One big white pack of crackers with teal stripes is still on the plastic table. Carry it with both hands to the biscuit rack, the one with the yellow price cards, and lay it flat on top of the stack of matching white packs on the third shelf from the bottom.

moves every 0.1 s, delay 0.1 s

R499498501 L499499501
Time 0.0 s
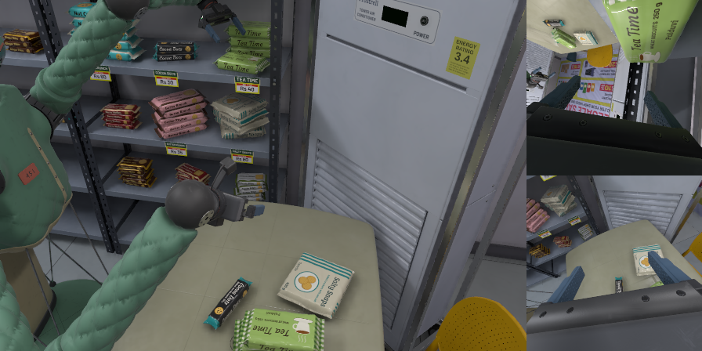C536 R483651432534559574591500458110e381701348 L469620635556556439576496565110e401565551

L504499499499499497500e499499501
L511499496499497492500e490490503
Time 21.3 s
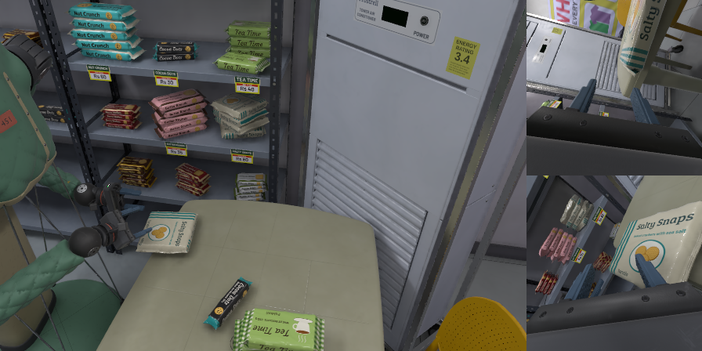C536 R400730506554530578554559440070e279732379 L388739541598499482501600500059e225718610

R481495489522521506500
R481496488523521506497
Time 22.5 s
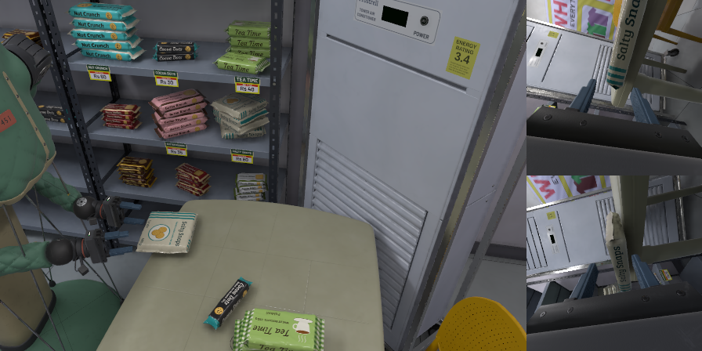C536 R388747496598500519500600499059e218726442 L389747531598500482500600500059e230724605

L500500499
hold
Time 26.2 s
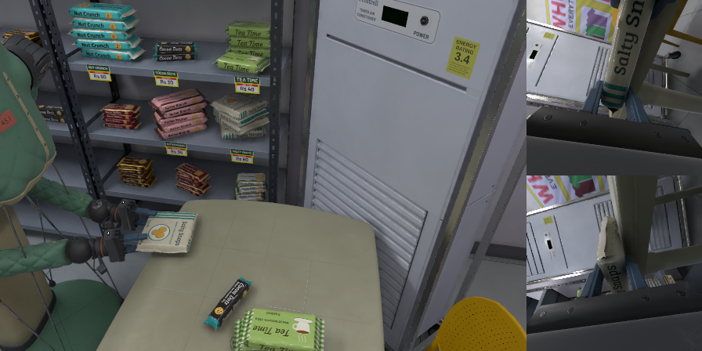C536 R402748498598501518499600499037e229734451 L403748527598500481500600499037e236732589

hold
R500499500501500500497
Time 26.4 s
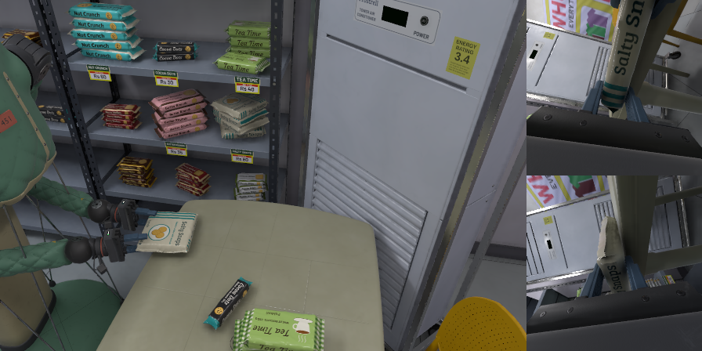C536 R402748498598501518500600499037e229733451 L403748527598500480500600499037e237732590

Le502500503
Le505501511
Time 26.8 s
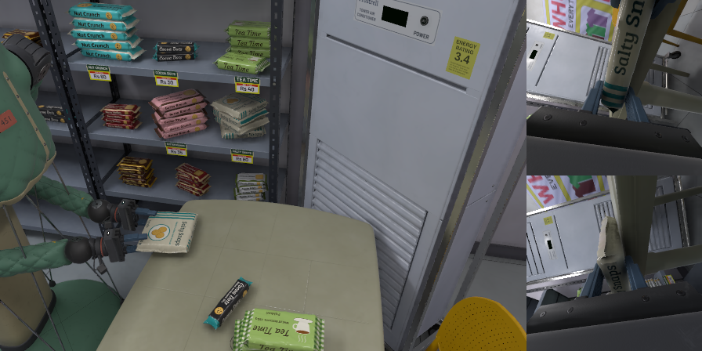C536 R402748498598501518499600499037e229733450 L403748527598500481500600499037e237732591

Le509501516
Re502502494 Le505501509
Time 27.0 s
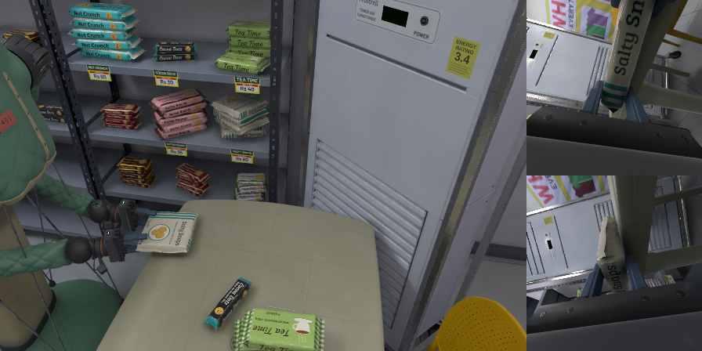C536 R402748498598501518500600499037e229734450 L403748527598500481500600499037e239733595

Re505503488 Le502501503
Re506504484
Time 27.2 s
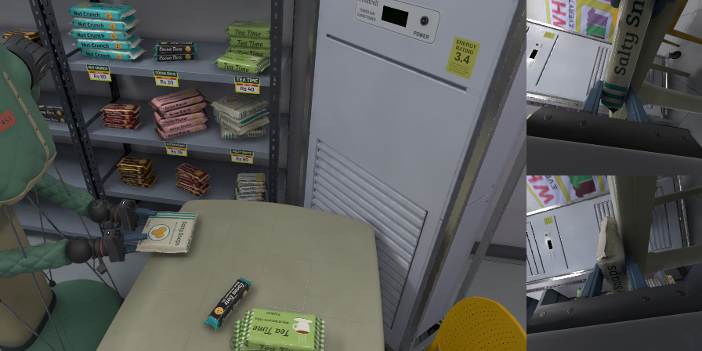C536 R402748498598501518500600499037e230734448 L403748527598500481500600499037e241733598

Re508503480 Le500500500
R501498500e510504475
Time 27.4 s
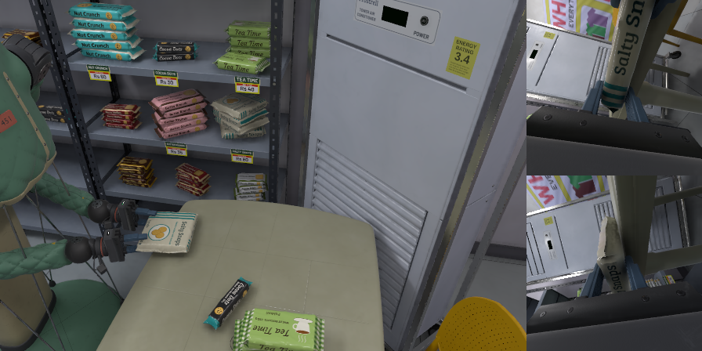C536 R402748498598501518500600499037e231734445 L403748527598500481500600499037e241733598

Re512504473
Re515505468
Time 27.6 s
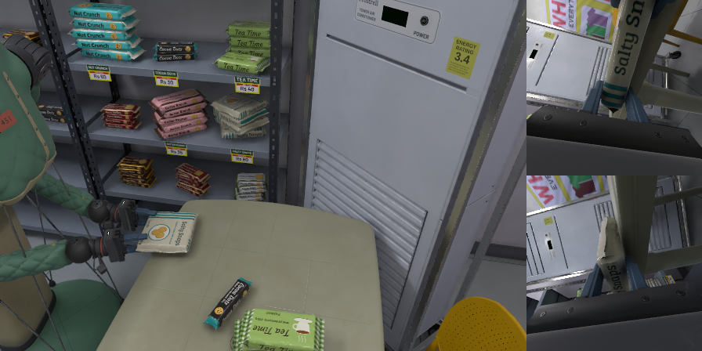C536 R402748498598501518499600499037e233735440 L403748527598500481500600499037e241733598

R501493500e510503478 L500495500e500500501
R501485500500498499500e503501491 L500486500501499500500e495499494
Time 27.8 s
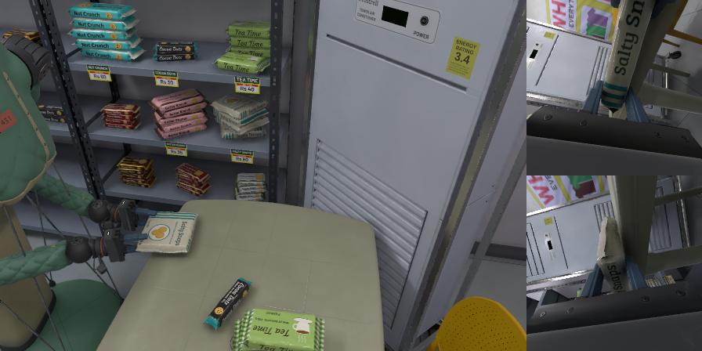C536 R402748498598501518499600499037e235736434 L403748527598500481500600499037e241733598

R506475502500496499500e506502495 L502476502501496500500e489498475
R513469506501494499500e528509470 L506470506500493500500
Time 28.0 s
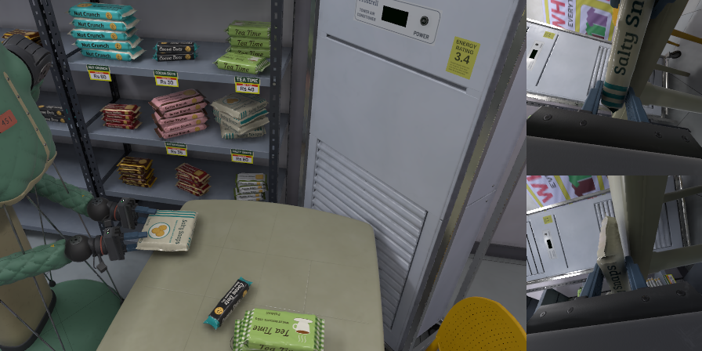C536 R402745498598501520499600499037e236736433 L404745527598500482500600500037e239733596

R520466509501491499500e553514443 L510468509500491500500
R530466513501488499500e571516441 L516468512500488499500
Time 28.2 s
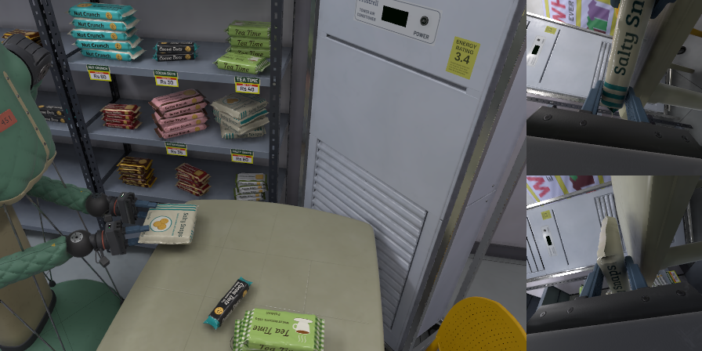C536 R404740500597502523499600499037e241738427 L404740528599501486499600500037e236732587

R538464519501485498500e581514450 L522467517500485499500e514511474
R541465524501484499500e587510459 L524467521500484499500e524515485
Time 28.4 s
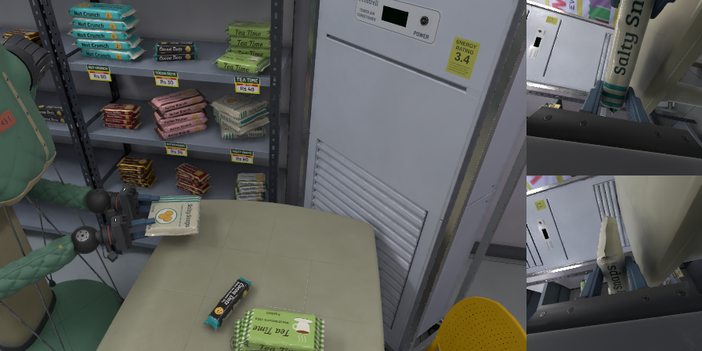C536 R412732503594502534498600499037e255741413 L409732531600501497499600499037e236733579

R539466526501484499500e585504467 L522468523500484499500e527515488
R535467529501484499500e583499474 L519469524501484499500e527515486
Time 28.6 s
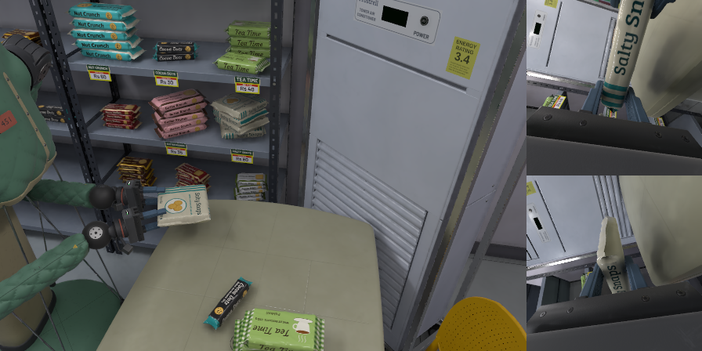C536 R420726507589502545498600499037e275743402 L414725535600501509499600499037e241736575

R532467530501484498500e581495479 L516469525501484499500e529514487
R529470529501485499500e577491482 L514472523501485499500e528514487
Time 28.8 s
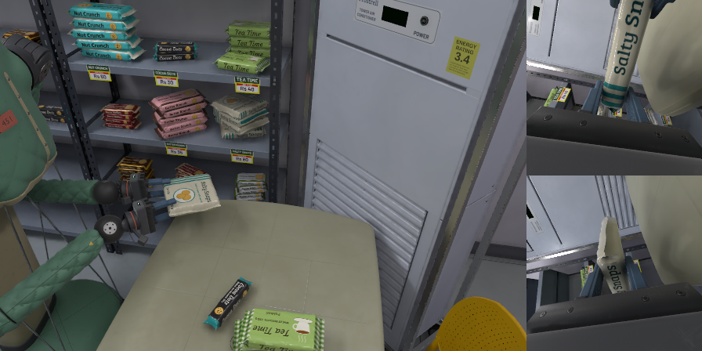C536 R426721512585502552498600499037e292743396 L417721539598501517499600499037e246739572

R526474527501487499500e575485482 L512476521500486499500e530514494
R524474528501487499500e577479482 L511476522500487499500e531513496
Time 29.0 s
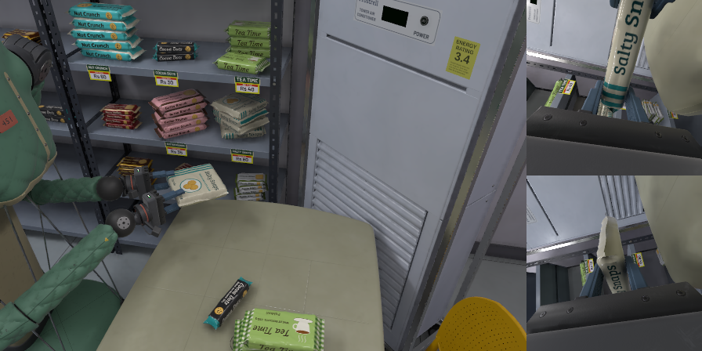C536 R434714519577502564499600498037e309740391 L421714545595501531499600499037e252742569

R522476530501487499500e575475485 L510477523501487499500e531512498
R521475531501487499500e575471489 L508477525501487499500e534512502
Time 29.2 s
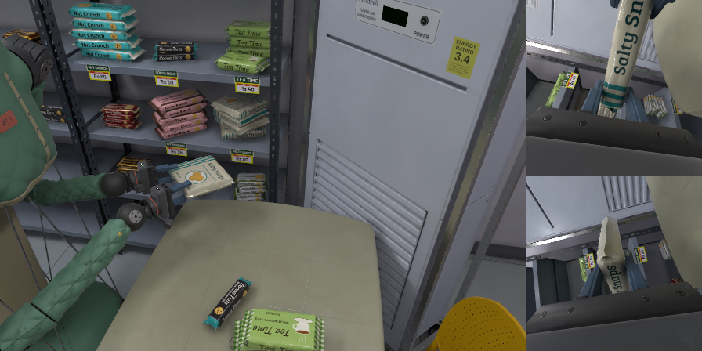C536 R439710525571502571499600498037e325736387 L424709549592501539499600499037e258744568

R519477532501487499500e573468493 L507479525501487500500e532511497
R519477533501487499500 L507479525501487500500e530509489
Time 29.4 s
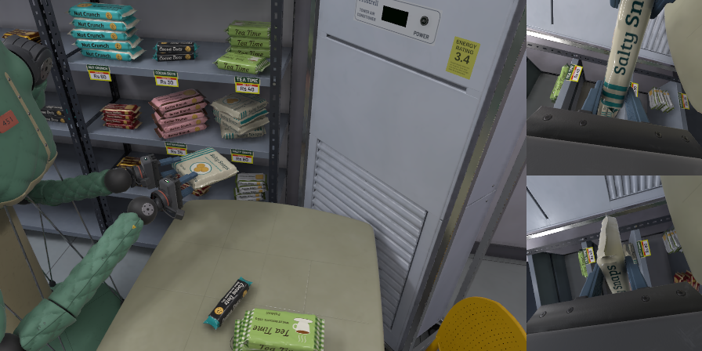C536 R443705531563502577499600498037e341730384 L426705554588501548499600499037e264747568

R518477534501487500500 L506479525501486500500e531508489
R516478535501487500500 L505480526501486499500e530507489
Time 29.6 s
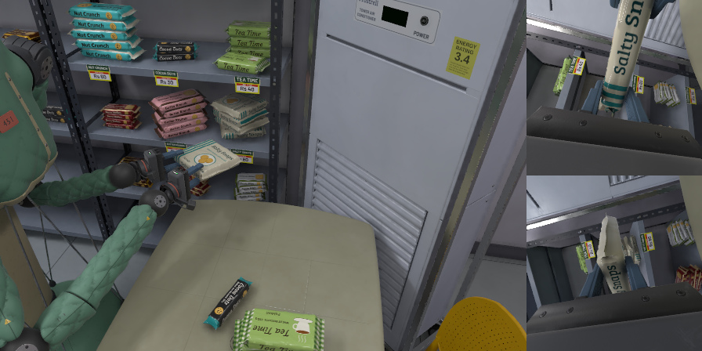C536 R447701538555502583499600498037e357722382 L428701559583501556499600499037e270749566

R515478537501487499500 L504480528501486499500e532507493
R513479540501487499500 L502481529501486500500e532507495
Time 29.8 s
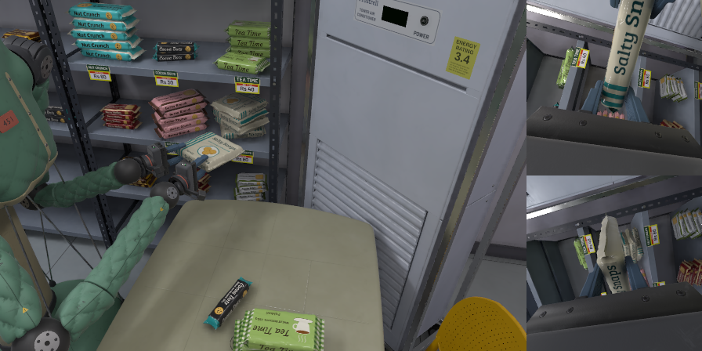C536 R450698545547502588499600498037e371713383 L429697565577501564500600499037e277750564

R512478543501486500500 L501480532501486500500
R512479543501487500500 L502482532501486500500
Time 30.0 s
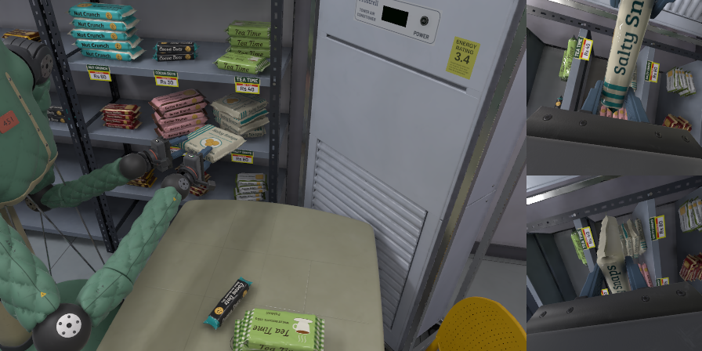C536 R453694554538502593499600499037e385703385 L430693571569501572500600499037e283751563

R512481544501488500500 L503483533501487500500
R512485540501490500500 L504487531501489500500
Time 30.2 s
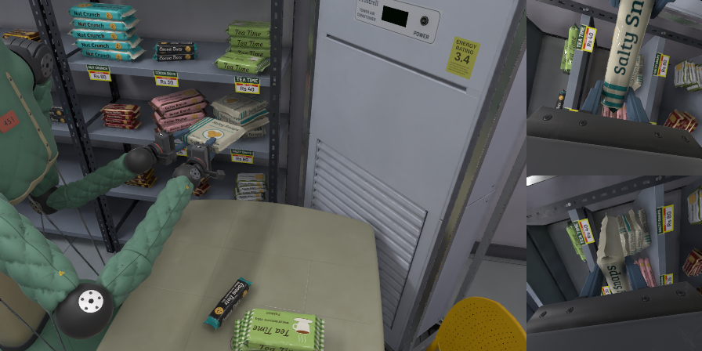C536 R456690563528502596499600498037e398691390 L431690578562501578500600499037e289752559

R510490532501494499500 L504492526501493500500
R506494520501498499500 L502496517501496500500
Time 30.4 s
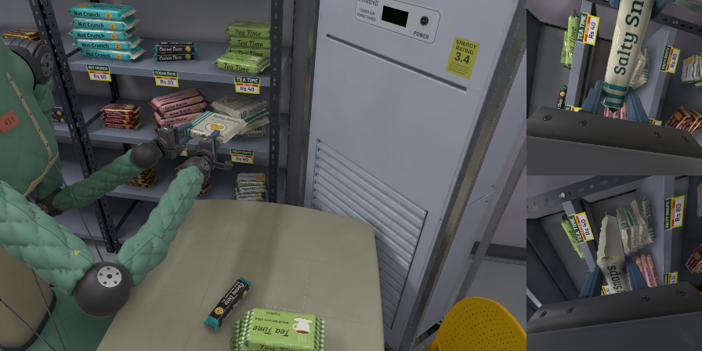C536 R458688571521502598499600498037e408681396 L433688584557501582500600499037e294753557

R502496510 L499498508
hold
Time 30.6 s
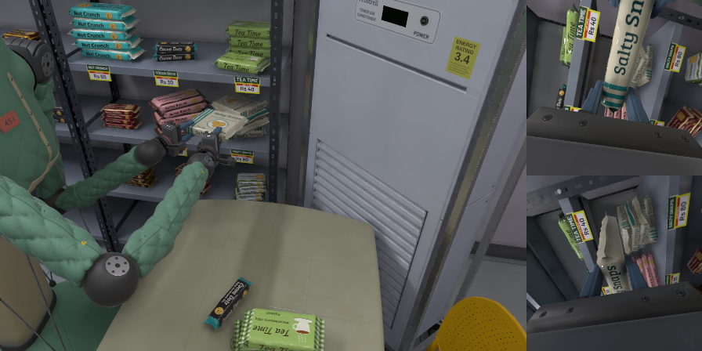C536 R459688574520502598500600498037e412678400 L433687587555501583500600498037e296753557

hold
hold
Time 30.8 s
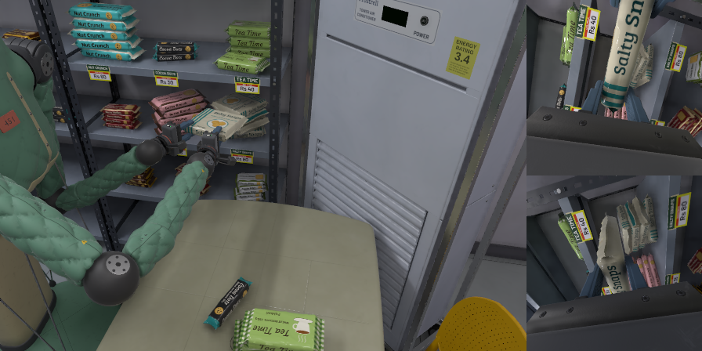C536 R459688575520502598500600498037e412678400 L433687587555501584500600499037e297753557

R502498508 L500500508501500500500
R504499517 L502501518e504502516
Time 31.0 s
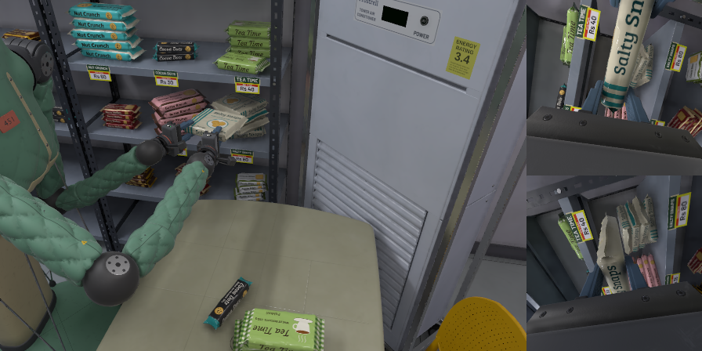C536 R459688574520502598500600498037e412678401 L433687587555501584500600499037e297753557

R506500530 L504502531501501500500
R508501539501502500500 L506503540
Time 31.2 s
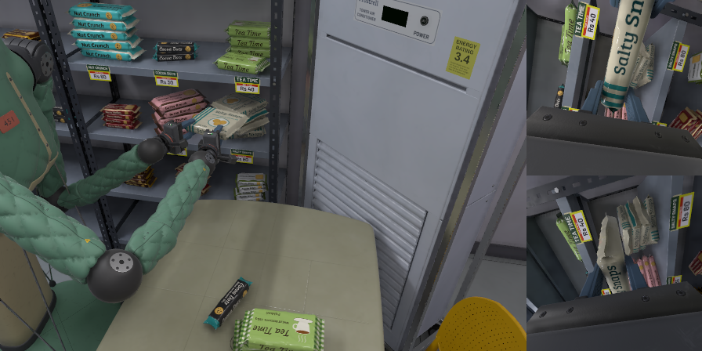C536 R460688579520502598500600498037e413679404 L434688592555501583500600499037e297753560

R508502544 L506504546501502500500
R508502545502503500500 L507504547
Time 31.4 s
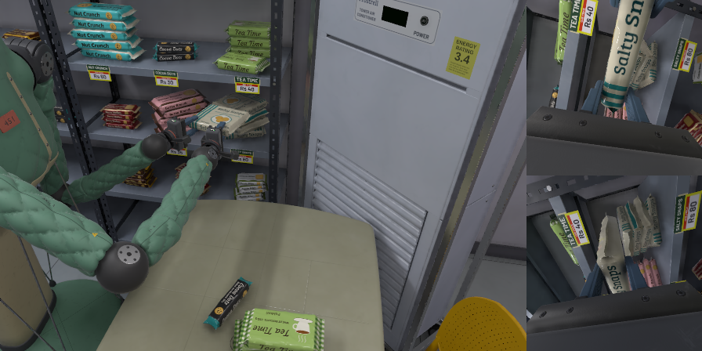C536 R462689588521502598500600498037e415681411 L436689601556501583500600498037e298753565

R509500541 L507502542e507500533
R510498536 L507500536
